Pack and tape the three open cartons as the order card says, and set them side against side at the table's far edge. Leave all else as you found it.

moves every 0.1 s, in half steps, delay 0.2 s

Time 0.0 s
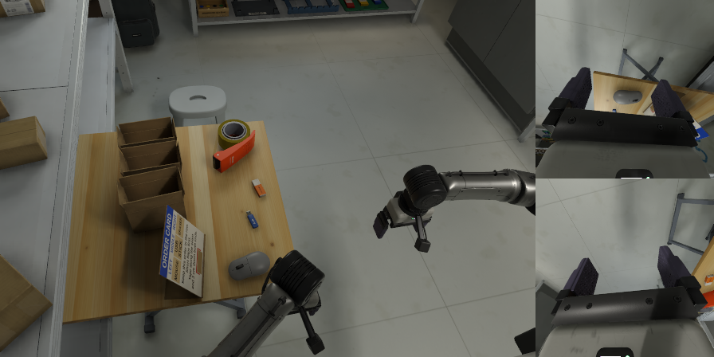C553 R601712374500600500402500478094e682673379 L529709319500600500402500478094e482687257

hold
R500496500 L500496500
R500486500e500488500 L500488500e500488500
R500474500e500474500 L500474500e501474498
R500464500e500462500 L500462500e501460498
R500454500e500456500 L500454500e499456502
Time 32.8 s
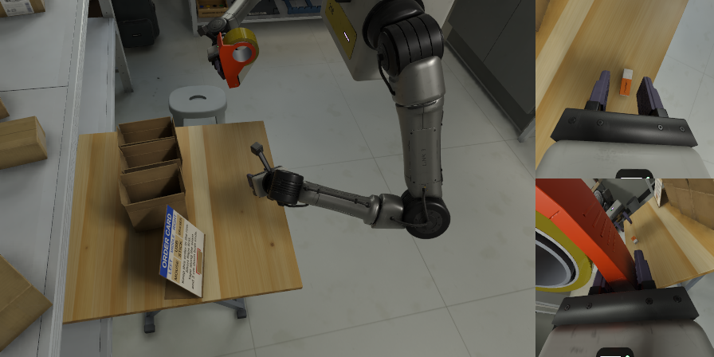C553 R486696498520510403413547487030e523662604 L512722418466568565589500547043e611687373

L496500500
R501500503499500497500 L502504501502502501500
R498502513501504485500e514506503 L500524504512506506500
R491502522501508471500e528512503 L494540504525508513500
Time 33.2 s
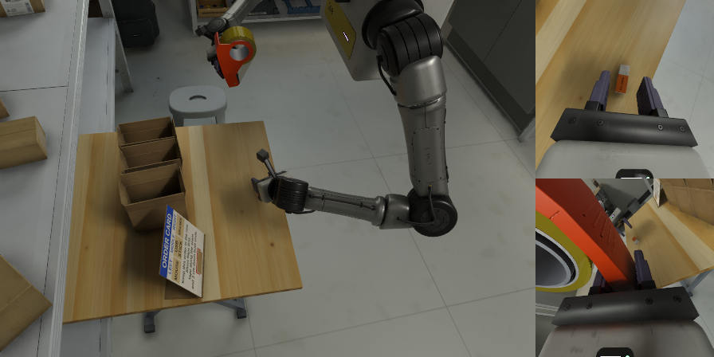C553 R485697499519509402415551488030e524662604 L516726418464564568588500547043e613687374

R486504529500510464500e532514503 L492546503529506514500
R485504530500510464500e531514500 L495540502525502513500
R485506530500510464500e531514500 L498530504514500507500
R486506527502510465500e527512500 L501520503
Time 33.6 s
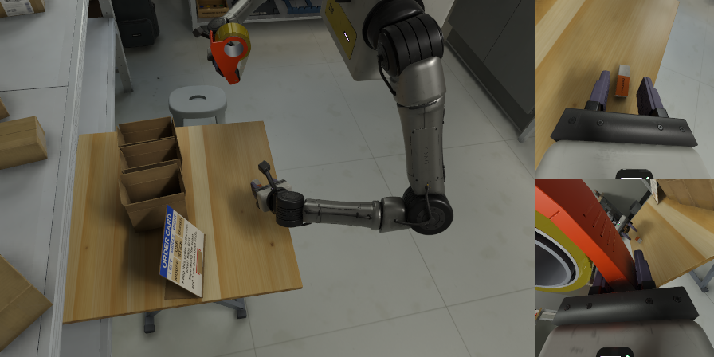C553 R483697504516506401425566492030e528664605 L515733418463551578590500543043e611689377

R492504516502506479500e517508502
L500502500
hold
L500500500500500500460
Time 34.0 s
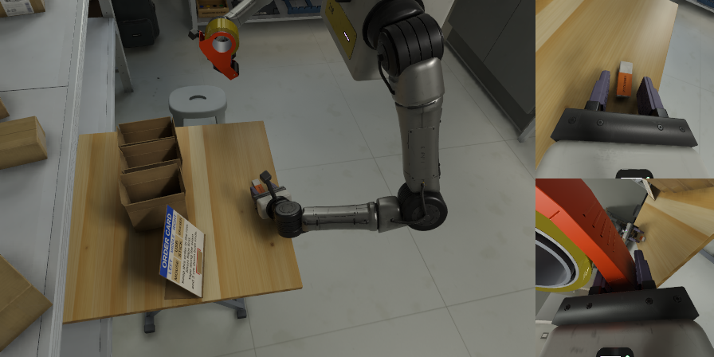C553 R481699509510505401442582498030e534667605 L515738419461544581590500543043e610691380

L499500502500500500460
L499500502500500500460
hold
hold
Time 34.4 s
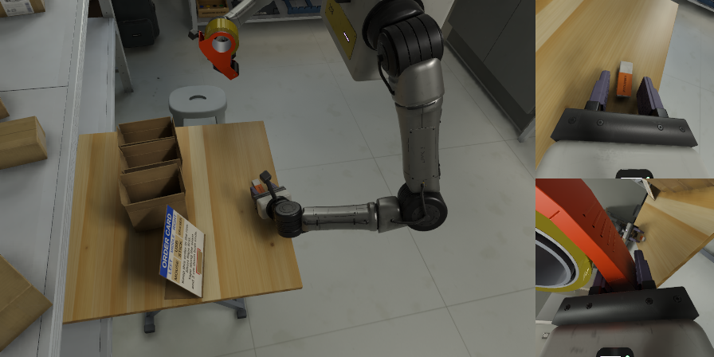C553 R481699509510505401442581498030e534667605 L515738419461544581590500543043e610691380

hold
hold
L500500500500500500466
hold
hold
